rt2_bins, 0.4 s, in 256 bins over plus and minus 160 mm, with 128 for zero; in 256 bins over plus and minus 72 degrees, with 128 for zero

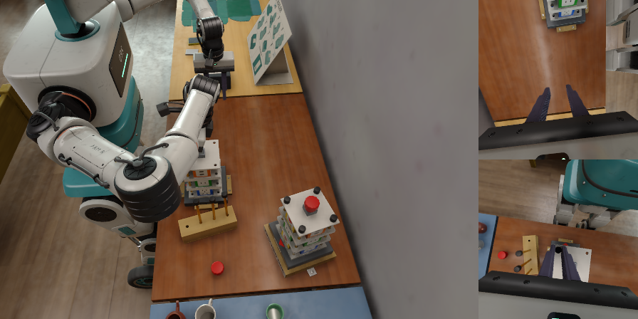R 278 -162 222, -30 1 -95, 1 100 1, 16. L 380 150 179, 0 0 -100, -100 0 0, 41. Base. Camera 391 -721 931, 5 61 -79, 100 -9 -1

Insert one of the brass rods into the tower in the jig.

0 128 128 115 128 128 128 229 128 128 128 128 128 128 173 128 128 128
